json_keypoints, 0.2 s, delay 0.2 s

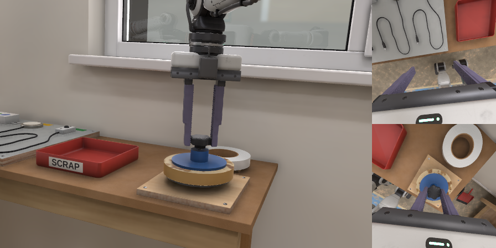R 466 -317 102, 0 0 -100, 45 -89 0, 41. L 342 185 181, 0 0 -100, 0 -100 0, 128. Base. Camera -161 -528 253, 92 36 -18, 37 -93 6
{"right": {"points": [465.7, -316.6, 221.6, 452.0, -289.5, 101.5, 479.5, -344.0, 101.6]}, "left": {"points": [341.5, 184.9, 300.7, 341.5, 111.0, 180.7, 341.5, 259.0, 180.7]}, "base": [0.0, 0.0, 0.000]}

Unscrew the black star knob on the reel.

{"right": {"points": [465.6, -316.6, 221.6, 448.4, -282.4, 101.5, 483.0, -351.1, 101.6]}, "left": {"points": [341.0, 185.1, 300.7, 341.1, 111.2, 180.6, 341.2, 259.2, 180.7]}}
